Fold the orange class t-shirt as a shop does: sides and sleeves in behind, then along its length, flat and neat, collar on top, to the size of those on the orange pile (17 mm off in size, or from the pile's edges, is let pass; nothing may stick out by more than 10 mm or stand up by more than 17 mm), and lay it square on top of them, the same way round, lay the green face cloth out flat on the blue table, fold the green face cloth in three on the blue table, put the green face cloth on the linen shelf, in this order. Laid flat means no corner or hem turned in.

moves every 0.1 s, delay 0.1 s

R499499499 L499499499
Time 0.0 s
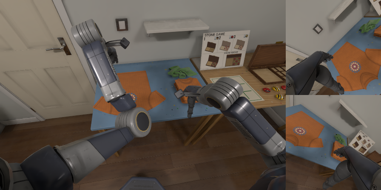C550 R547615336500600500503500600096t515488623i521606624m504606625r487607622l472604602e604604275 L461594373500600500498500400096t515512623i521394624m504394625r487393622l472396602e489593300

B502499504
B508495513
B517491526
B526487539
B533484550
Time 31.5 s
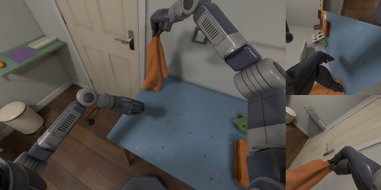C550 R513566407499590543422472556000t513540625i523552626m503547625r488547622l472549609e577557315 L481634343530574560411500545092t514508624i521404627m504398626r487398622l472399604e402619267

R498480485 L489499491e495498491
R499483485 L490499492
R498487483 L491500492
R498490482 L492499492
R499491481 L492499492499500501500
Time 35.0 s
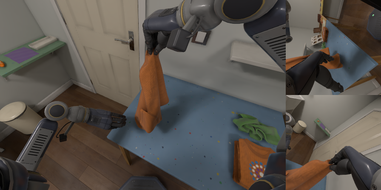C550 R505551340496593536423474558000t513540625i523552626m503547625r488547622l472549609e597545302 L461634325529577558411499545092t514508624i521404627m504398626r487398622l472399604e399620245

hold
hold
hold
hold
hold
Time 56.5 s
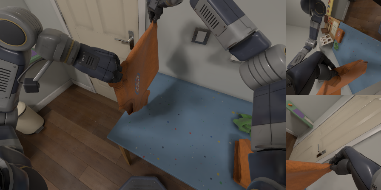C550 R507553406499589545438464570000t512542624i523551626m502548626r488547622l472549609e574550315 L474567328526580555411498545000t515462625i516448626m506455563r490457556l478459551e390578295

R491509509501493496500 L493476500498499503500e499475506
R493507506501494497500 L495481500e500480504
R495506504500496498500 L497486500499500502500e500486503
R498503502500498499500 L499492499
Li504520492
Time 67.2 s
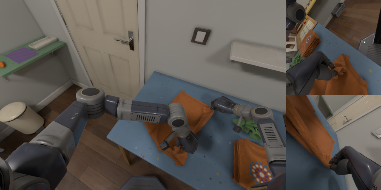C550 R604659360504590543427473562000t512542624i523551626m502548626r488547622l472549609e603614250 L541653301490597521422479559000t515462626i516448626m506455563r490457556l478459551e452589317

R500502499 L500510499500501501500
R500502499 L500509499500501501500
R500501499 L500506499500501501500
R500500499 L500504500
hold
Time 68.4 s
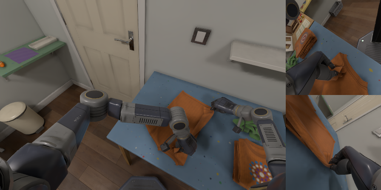C550 R605660360504590543427473562000t512542624i522552626m503548626r487547622l472550610e603614251 L541658301488597522424477560000t515462625i517448626m506455563r490457556l478459551e454591316

Rt503484500i499516500m500519500r499520501l499522501 Lt500513499i498483500m500503509r500504507l501502507
Rt503478500i501517499m500522501r500520501l502521499 Lt500516499i497478500m500501508r500501506l500502505
Rt502476501i501519499m502519500r501511499l502511499 Lt500516500i498482499m500500503r500501504l500501503
Rt501489500i500509499m501508499r501506499l502505499 Lt500507500i499493499m500500502r500500502l500500502
Rt500498500i500502499m501502499 Lm500500502r500500502
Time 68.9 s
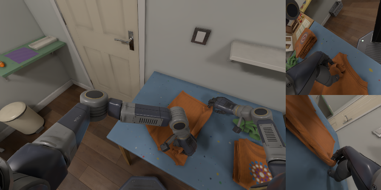C550 R605660360504590543427473562038t515520624i521574625m504573625r487570622l472573610e603614251 L541658301488597522424477560021t515478624i515427625m506457572r490460563l478461557e454591316

Ri500498500m500499500 Li500501500r500500502
Lr500500502l500500502
Lm500499501
Rm500499500
hold
Ll501500500
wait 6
R500492497501499500500 L499493499
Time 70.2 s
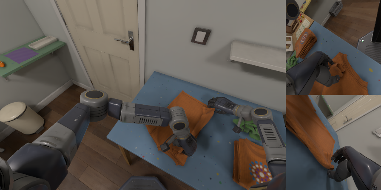C550 R605660360504590543427473562035t515522624i521572625m504571625r487572622l473574609e603614251 L541658301488597522424477560021t515478624i515428625m506456574r490460566l479461560e454591316

R501485495 L498485499499500499500e498492504
R502479494e508493494 L497478498498500498500
R500477493e508492493 L496476498498501497500
R497477494e506493494 L495477499498501497500
R495480495 L492478501498500497500
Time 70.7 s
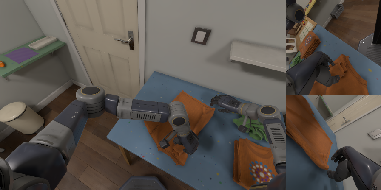C550 R606651358503590544426472561035t515522624i521572625m504571625r487572622l473574609e606611247 L540648300491598520424481562021t515478624i515428625m506456574r490460566l479461560e450587318

R492482497 L487480503498500496500
R490483498 L482482505498500496500
R488485499499500499500 L478483507498500496500
R486486500 L475484508498500495500
R484489501500501499500 L472487509497501495500
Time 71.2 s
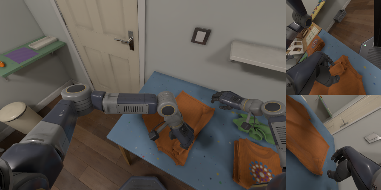C550 R601642357504590543426474562035t515522624i521572625m504571625r487572622l473574609e608610246 L532638303499599516422489562021t515478624i515428625m506456574r490460566l479461560e435587318

R483491502500501499500 L472489509497501496500e468502493
R485494502500500499500 L477492508498500497500e474500494
R489496502500500499500 L483496506499500498500e481502494
R494498501 L490498503499500499500e490502496
hold
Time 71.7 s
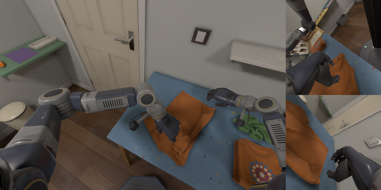C550 R594639358506590543426475563035t515522624i521572625m504571625r487572622l473574609e608609246 L521634308506599512422497563021t515478624i515428625m506456574r490460566l479461560e423588314

L499500499500500500500
hold
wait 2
R498499499
R495499500 L496499499 B500498499
R492499501500499500500e503497503 L493499499 B500496497
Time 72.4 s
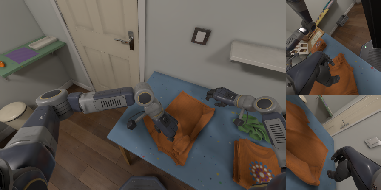C550 R594639358506590543426475563035t515522624i521572625m504571625r487572622l473574609e608610246 L520634308506599512422497563021t515478624i515428625m506456574r490460566l479461560e423588314

R489500501 L491500499500499500500 B501494495
R487499502500499500500 L489500499500498500500 B501492494
R483499504500498500500 L486500500 B501490493
R480499504500498500500 L483500500500499500500 B501488492
R478499503500498499500 L482499499500498500500 B501487491
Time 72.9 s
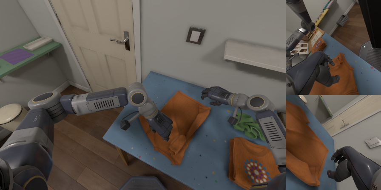C550 R586639360505590543424475560035t515522624i521572625m504571625r487572622l473574609e608609249 L513634308506599512421497561021t515478624i515428625m506456574r490460566l479461560e416589311

R477499503500498500500 L480499499500498500500e481499491 B501486490
R475499504500498500500 L479500498500498500500e480498490 B502486489
R474499505500498500500 L478500498500498500500 B502485489
R473500505500498500500 L478500499500498500500 B501484489
R474500503500498500500e499499510 L478499499500498500500 B501484489
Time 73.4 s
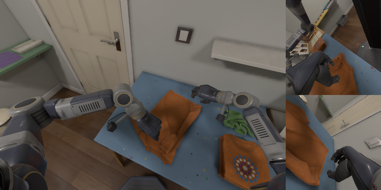C550 R572639363503590542422476558035t515522624i521572625m504571625r487572622l473574609e607610253 L502634307506599512418498558021t515478624i515428625m506456574r490460566l479461560e405590304

R475499502501498500500e500498510 L479499498500498501500 B502485489
R476498503501497500500 L480500498500497501500 B502486489
R476499503 L480500498 B501487490
R478499503500498500500 L481500498500498500500 B501487491
R481499501 L484499497 B501489492
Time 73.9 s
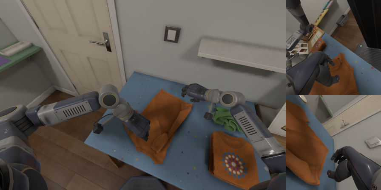C550 R559639365501590543420476554035t515522624i521572625m504571625r487572622l473574609e606610259 L491633307505599513416497554021t515478624i515428625m506456574r490460566l479461560e396590296

R485499501500499500500 L487499498500499500500 B501491493
R486500501 L489500498500499500500 B501492494
R489499501500499500500 L491500499 B501494496
R493499500 L495500499e495497497 B500496497
L497500499
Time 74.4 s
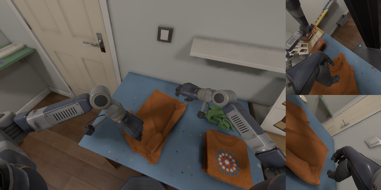C550 R553639366501590543419476553035t515522624i521572625m504571625r487572622l473574609e605610262 L486634306505599513415497553021t515478624i515428625m506456574r490460566l479461560e391590291

hold
hold
hold
hold
hold
hold
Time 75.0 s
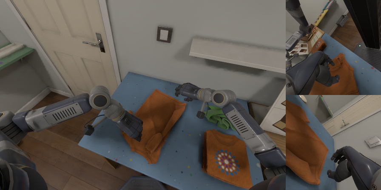C550 R553639366501590543419476553035t515522624i521572625m504571625r487572622l473574609e605610262 L486634306505599513415497553021t515478624i515428625m506456574r490460566l479461560e391590291

hold
Rt500494502i499508502m500493497r500497498
Rt500482502i497520502m501481482r501482489l502490497
Rt500474500i495527499m501473463r502471470l506471483
Rt500473497i495525496m502480456r502472455l506466465
Rt500481497m501492469r501487458l503477459
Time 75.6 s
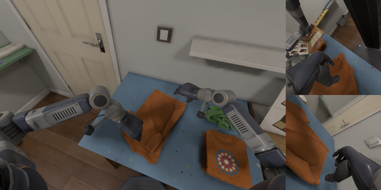C550 R553639366501590543419476553059t515498625i517599626m505544590r489542593l478546593e605610262 L486634307505599513415497553021t515478624i515428625m506456574r490460566l479461560e391590292

Rr501498474l501492470
Rm500500495l500500484
Rm500500498l501500496
Rr500500499l501500498
Rl501500498
Rl500501497
Rt500504501i500490502l500501498 L500500499t500497500i500502501
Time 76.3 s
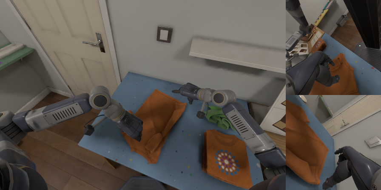C550 R553639366501590543419476553072t515488623i515605624m506544575r490540566l479538560e605610262 L486634307505599513415497553021t515478624i515428625m506456574r490460566l479461560e391590292

R499502499498500498500t500512502i500482502 L503503500498500498500i500503501
R499505499497501496500t500511501 L507507500496501496500t500499500i500501500
R499508499495501493500t500513500i500488500 L510511501494501495500t500494499i500506499m500500499l500500499
R498509499494501491500t500510500i500489500 L512514502493501494500t499500500i500502500m499500500l500500499
R498510499494501491500t500512500i500489500 L514515502492501493500t500495499i500507499m500500499r500500499
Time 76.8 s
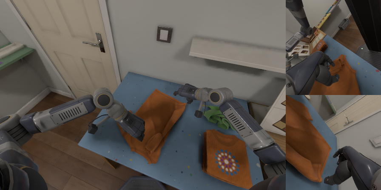C550 R553642366510593536418487555045t515504624i515584626m506544575r490540566l479539559e605608267 L490638307512599504416508554014t515473624i515432625m506456574r490460566l479461559e395595291

R498511499494501491500t500513500i500489500 L514515502492501493500t500501500i500499500m500500501r500500501l500500501
R499511499493502491500t500511500 L514515502492501493500l500500501
R499510499493502491500t500510500i500495500 L514515502492501493500r500500501
R498510499494501491500t500509500i500495500 L514515502493501493500
R498510499494501491500t500502499i500494499m500500499r500500499 L514515502493502493500e515513502
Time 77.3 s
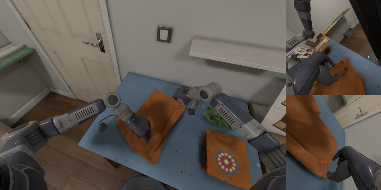C550 R553648365527593524419509558023t515520625i516572626m506543574r490540566l479539559e604604276 L499647308525596488420527553015t515474624i515432625m506456575r490460567l479461560e402605290

R498510499494501492500t500501500i499498500m500500499r500500499 L513514501493501493500e515511502
R499509499494501492500t500502499i500497499 L511513501493501494500
R499507498495501494500t501510498i501492498m500500498r500500498l500500499 L509510501495501495500
R499505498497501496500t500501500i500498500m500500501r500500501l500500501 L507507501496500496500
R499502499t500505499i500494499m500500499r500500499l500500499 L503503500498500498500
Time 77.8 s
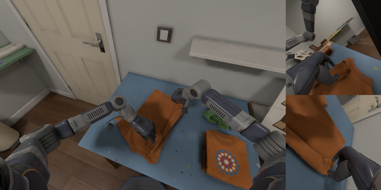C550 R553653364539591514422524558012t516527623i516565624m506543573r490540565l479539559e602601283 L505653309535591477425542550015t515474624i515432625m506456575r490460567l479461560e409611291

R499500499500500499500t499497501i499505501m500500502r500500501l500500501
hold
Rr500500501 L500500499
hold
hold
hold
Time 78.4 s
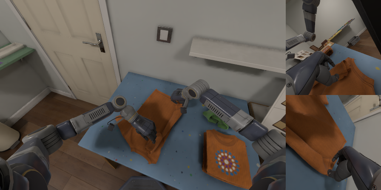C550 R553653364540591514422525558018t515524624i515569625m506543574r490540566l478539560e601601283 L506654309535591476425542550015t515474624i515432625m506456575r490460567l479461560e410611291

R500499499
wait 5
R499502499 L499502499
R499505500 L499504499
R499508500 L499507499
R499509500 L500509499
R498509499 L500509499
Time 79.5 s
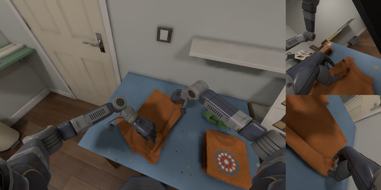C550 R552656365540591514422525558018t515524624i515569625m506543574r490540566l478539560e600602283 L505656309535591476425542550015t515474624i515432625m506456575r490460567l479461560e411612290

R499509499 L500507499
R499507500 L499506499
R499505500e499499503 L499504499
L499502499
hold
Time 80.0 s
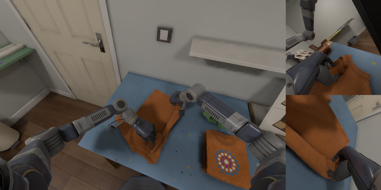C550 R552660365540591514422525558018t515524624i515569625m506543574r490540566l478539560e600603283 L505659309535591476425542550015t515474624i515432625m506456575r490460567l479461560e411613290

hold
hold
R500500498501499503500 L500500500501500501500
R501501498504499506500 L500500500502500503500
R501502498505499507500 L500500499503500504500
R501502497505498508500 L500500498503500503500
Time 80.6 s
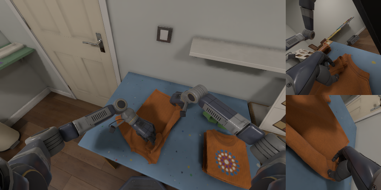C550 R552661365534592518420518558018t515524624i515569625m506543574r490540566l478539560e601605278 L505660309533592478424539551015t515474624i515431625m506456575r490460567l479461560e411612291

R500502497505498508500 L500501499502500503500
R500502498505499507500 L500501499502500503500e500494506
R500501499503499504500 L500500499
hold
hold
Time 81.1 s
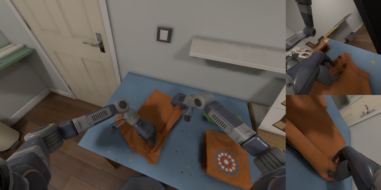C550 R552662365523594526417505556018t515524624i515569625m506543574r490540566l478539560e602609272 L505661309528594481422534553015t515474624i515431625m506456575r490460567l479461560e411611292

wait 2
Rt500505500i500496500 Lt500496500i500504500
hold
Ri500496500 L499500499i500504500
Rt500504500i500496500 Lt500497500i500504500
Ri500496500 Lt500497500i500504500
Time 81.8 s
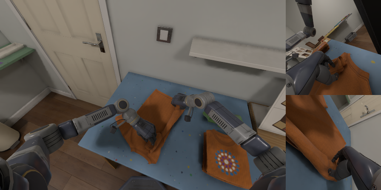C550 R552662365523594525417505556011t515528624i515566625m506543574r490540566l478539560e602609272 L505661309528594481422534552009t515470624i516435625m506456575r490460567l479461560e411611292

Rt500503500i500496500 Li500504500
Rt500504500i500495500 Lt500497500i500505500
Ri500495500 Lt500497500i500505500
Rt500504500i500495500 Lt500497500i501505500
Rt500504500i501495500 Lt500497500i501506500
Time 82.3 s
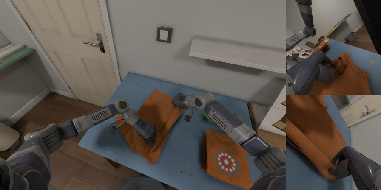C550 R552662365523594525417505556003t515533624i516559626m506543574r490540566l478539560e602609272 L505661309528594481422534552002t515466624i516442626m506456575r490460567l479461560e411611292

Rt500504500i501495500 Lt500497500i501505500
Rt500504500i501494500 Lt500497500i501506499
Rt500504500i500494499 Lt500496500i501506499
Rt500505500i501494499 Lt500496500
Rt500505500i501494498 Lt500496500i501505499
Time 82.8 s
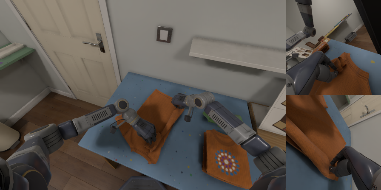C550 R552662365523594525417505556000t515537625i516553626m506543574r490540566l478539560e602609272 L505661309528594481422534552000t515463624i517448626m506456575r490460567l479461560e411611292

Rt500506500 Lt500494500
Rt500508499 Lt500493500
Rt501508497i501493498m500500499l501500499 Lt500495499i500503499
Rt501515494i502487495m500500497r500500497l501500497 Lt501488496i501511496m500500498r500500498l500500499
Rt502520492i503480492 Lt501482493i502517493m500500497r500500497l500500497
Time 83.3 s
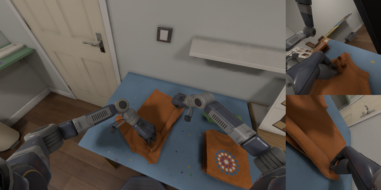C550 R552662365523594525417505556000t514539625i517552626m506543574r490540566l479539559e602609272 L505661309528594481422534552000t515462626i517448626m506456575r490460567l479461560e411611292

Rm500500497r500500497 Lt502478491i503520491m500500497l501500497
Ri503481492m500500497r500500497l501500497 L499500500t501476491i502520491m500500497r500500497
R499500499t502520492m500500497r500500497 Lm500500497r500500497l501499497
Ri501482492m500500497r500500497 L499501499m500500497r500500497
Rm500500497r500500497l500500498 Lt506481493m500500497r500500497
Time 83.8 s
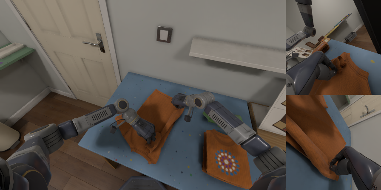C550 R552662365523594525417505556000t514540625i518551626m506543569r490540561l479539555e602609272 L505661309528594481422534552000t510458624i518453624m506456570r490460562l479460556e411611292

R499500500m500500497l500500498 Lm500500497r500500497l500500498
Rm500500497r500501497 L499500500m500500497l500500498
R499499500500501500500m500500497l500501498 Lm500500497r500499497l500500498
Lm500500497l500499498
Rm500501498r499501499
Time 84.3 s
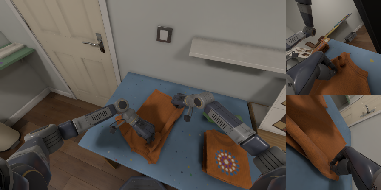C550 R552662365523594525418505557000t513540625i517551626m506544564r491541557l479540552e601609273 L505661309528594481422534552000t510458624i518453624m506456565r491460558l479460553e411611292

Rl500501499 Lm500499498r499499499
Rm500501499r499501499 Ll500499499
Rr500502499l500501500 Lr499499499
R500500499l500501500 Lr500498499
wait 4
L500500499
hold
hold
L500500499
hold
hold
hold
R500498499 L500497499
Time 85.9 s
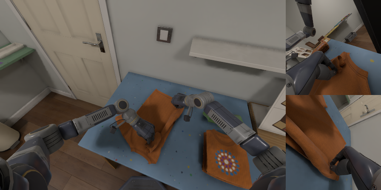C550 R552662365524594525418505557000t513540625i517551626m506545563r490543556l478542551e601609273 L505661309528594481422534552000t510458624i518453624m506455563r490457556l478458551e411611292

R501495498 L500494499
R502492498 L501491499
R502491498500499500500 L501488499
R502490498 L501488498
R502490498 L501489498499500499500
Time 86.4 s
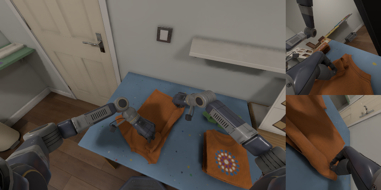C550 R553659364523594525417505556000t514540625i517551626m506545563r490543556l478542551e603608272 L506657309528594481422534553000t510458624i518454624m506455563r490457556l478458551e410610293

R502492498 L501492499
R501495498 L501494499500500500500
R500497499501500500500 L500496499t505499500i498496501m500501504r500501503l501501503
Lm500501507r500502506l501502505
Lt505495499i499501500m500501508r500502507l501502506
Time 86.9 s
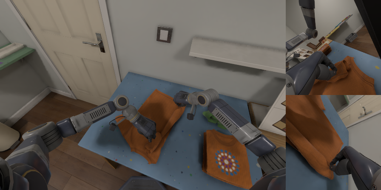C550 R553656364523594526417505556000t514540625i517551626m506545563r490543556l478542551e603607272 L506654309529594481422534552000t511459624i517449625m506456566r490458559l479459553e410609293

Lt504492498i501505498m500499500r500500501l500500501
Lt503494499i501504499m500499498
Lt503500499i500498500m500500499r500500499l500500499
Lt503509500i499486502m500501504r500501503l500500502
Lt503516500i498481502m500500506r500501505
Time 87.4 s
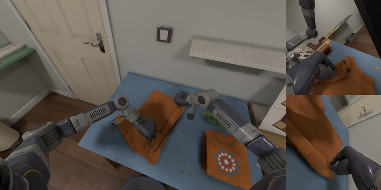C550 R553656364523594526417505556000t514540625i517551626m506545563r490543556l478542551e603607272 L506654309529594481422535552000t512462624i517449625m506456569r490459561l478460555e410609293

Lt502515500i498480501m500500505r500501505l500500502
Lm500500503r500500502l500500502
Li499494498r500500501
hold
Ll500501501
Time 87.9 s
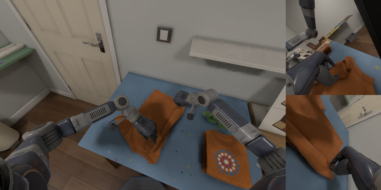C550 R553656364523594526417505556000t514540625i517551626m506545563r490543556l478542551e603607272 L506654309529594481422535552018t514477624i515430625m506456574r490460566l478460558e410609293

Lt501500500
hold
Ll501501501
Lt500499500
L498501500
L496502501
L495504501
L496506501e499499501
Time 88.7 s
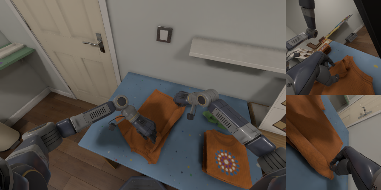C550 R553656364523594526417505556000t514540625i517551626m506545563r490543556l478542551e603607272 L505655310529594481422535552018t515476624i515430625m506456574r490460566l479461560e410610293

L497508501
L499508500
L500508498
L500508499
L500507499
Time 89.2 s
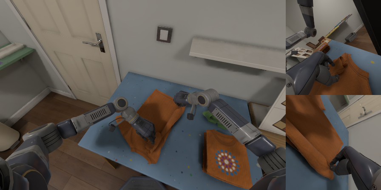C550 R553656364523594526417505556000t514540625i517551626m506545563r490543556l478542551e603607272 L504660310529594481422535552018t515476624i515430625m506456574r490460566l479461560e410610292

L500505499
hold
Li500501500
L500500499
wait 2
L500501499t500496500i500504500
Li500505500
